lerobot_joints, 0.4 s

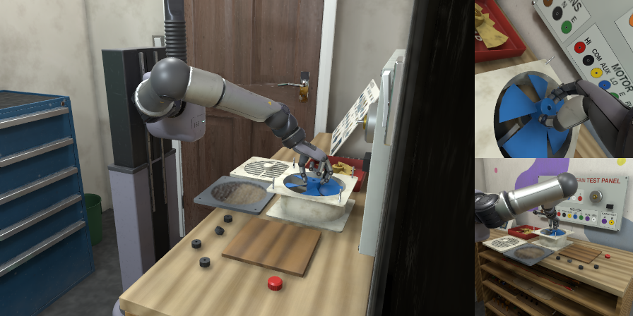R joints 122 45 50 114 -116 -46 73, 530 -95 86, 4 3 -100, 99 16 4, 31, tips 13 18 104, 20 61 105, 6 61 105, -9 36 47. Torso joints 697. Base. Camera 717 -1015 463, -39 86 -33, 91 41 0
{"j1.pos": 121.5, "j2.pos": 45.4, "j3.pos": 50.1, "j4.pos": 113.9, "j5.pos": -116.4, "j6.pos": -45.9, "j7.pos": 72.7, "grip.pos": 38, "thumb_x.pos": 12.7, "thumb_y.pos": 17.8, "thumb_z.pos": 104.3, "index_x.pos": 19.8, "index_y.pos": 61.0, "index_z.pos": 105.2, "middle_x.pos": 5.6, "middle_y.pos": 61.2, "middle_z.pos": 104.7, "ring_x.pos": -8.9, "ring_y.pos": 35.8, "ring_z.pos": 46.9, "t1.pos": 696.5, "forward.pos": 0.0, "left.pos": 0.0, "turn_left.pos": 0.0}

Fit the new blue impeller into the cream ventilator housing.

{"j1.pos": 117.6, "j2.pos": 45.4, "j3.pos": 50.4, "j4.pos": 113.7, "j5.pos": -121.3, "j6.pos": -45.4, "j7.pos": 75.6, "grip.pos": 20, "thumb_x.pos": 14.6, "thumb_y.pos": 37.0, "thumb_z.pos": 99.2, "index_x.pos": 18.8, "index_y.pos": 50.5, "index_z.pos": 103.3, "middle_x.pos": 4.7, "middle_y.pos": 51.7, "middle_z.pos": 102.2, "ring_x.pos": -8.8, "ring_y.pos": 35.4, "ring_z.pos": 47.6, "t1.pos": 696.7, "forward.pos": 0.0, "left.pos": 0.1, "turn_left.pos": 0.0}
